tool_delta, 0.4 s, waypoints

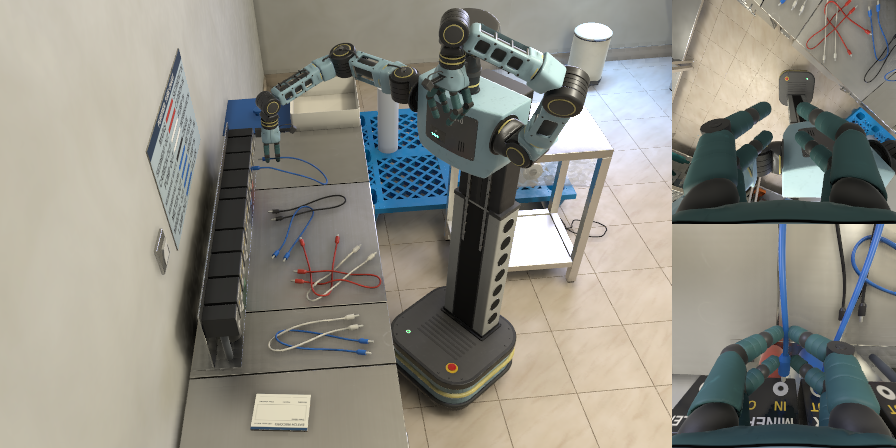R -301 1300 1832, -5 100 0, 11 0 -99, 2, tips 19 -7 132, 19 11 132, -19 13 130, -19 -12 130. L 228 825 1308, 0 100 0, -64 0 77, 26, tips 19 21 131, 19 -21 131, -19 -21 131, -19 21 131. Base. Camera 2325, -4 67 75, 100 6 0

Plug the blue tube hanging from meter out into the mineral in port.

R499500503500500500498t500515493i500478490m500482492r500516493 L501501500t500500501i500500500m500500500r500500500 B500500500
